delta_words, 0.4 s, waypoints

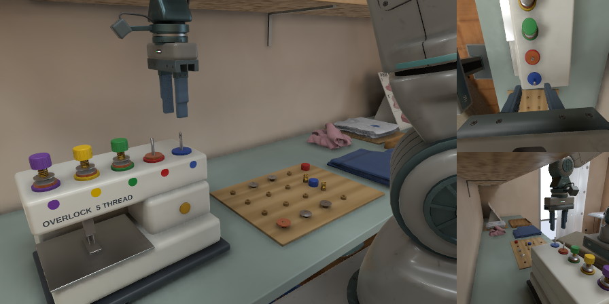R -106 120 589, -1 100 0, -62 0 79, 43. Base. Camera 418, -1 34 94, 100 2 0

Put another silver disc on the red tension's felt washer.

R right 69 down 30 away 61 tipaway 0 B500500500
